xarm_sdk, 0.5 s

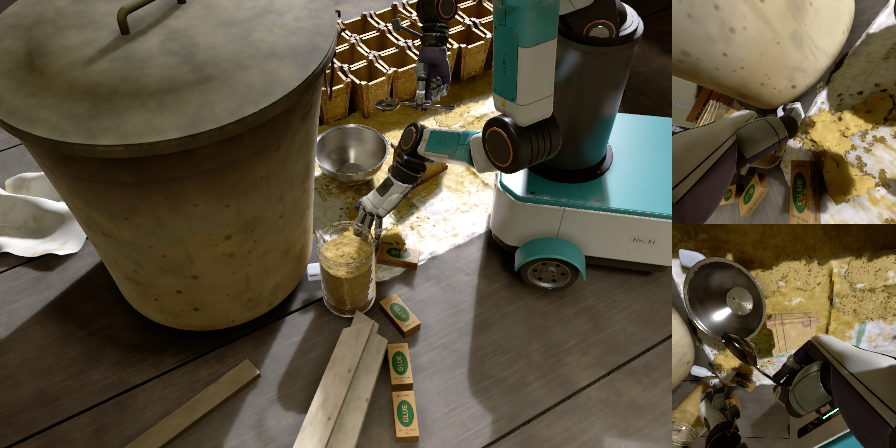R 318 -105 226, 3 95 -30, -10 -30 -95, 0, tips 15 41 120, 24 53 121, 6 55 122, -8 29 64, -17 31 56. L 358 162 79, -14 16 -98, -83 -56 3, 11, tips 65 -81 73, 21 -103 119, 4 -112 121, -12 -105 120, -33 -80 107. Camera 182 1193 1204, 18 -67 -72, -98 -22 -4
right.set_servo_cartesian([318.0, -105.4, 226.1, -107.5, 4.9, -3.3])
right.set_gripper_position(0)
right.move_thumb(15.2, 41.1, 120.3)
right.move_index(24.5, 53.1, 120.6)
right.move_middle(6.1, 55.2, 122.1)
right.move_ring(-7.9, 29.0, 64.0)
right.move_little(-17.2, 30.9, 56.3)
left.set_servo_cartesian([358.2, 161.8, 78.6, 178.3, 11.9, -56.3])
left.set_gripper_position(103)
left.move_thumb(65.0, -81.0, 72.7)
left.move_index(21.0, -102.6, 119.3)
left.move_middle(4.0, -112.0, 121.3)
left.move_ring(-12.4, -104.7, 119.6)
left.move_little(-32.7, -80.4, 106.6)

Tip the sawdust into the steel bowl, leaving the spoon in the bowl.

right.set_servo_cartesian([318.0, -105.5, 226.2, -107.5, 4.9, -3.3])
right.move_thumb(17.2, 51.7, 116.6)
right.move_index(21.8, 45.8, 117.9)
right.move_middle(5.9, 52.0, 120.6)
right.move_ring(-8.2, 29.2, 63.1)
right.move_little(-17.0, 31.0, 57.4)
left.set_servo_cartesian([385.5, 151.6, 62.2, 174.1, 2.8, -40.2])
left.set_gripper_position(100)
left.move_thumb(64.0, -81.0, 72.7)
left.move_index(21.0, -102.8, 119.7)
left.move_middle(4.1, -111.5, 121.4)
left.move_ring(-12.4, -103.9, 119.8)
left.move_little(-32.8, -79.9, 107.2)
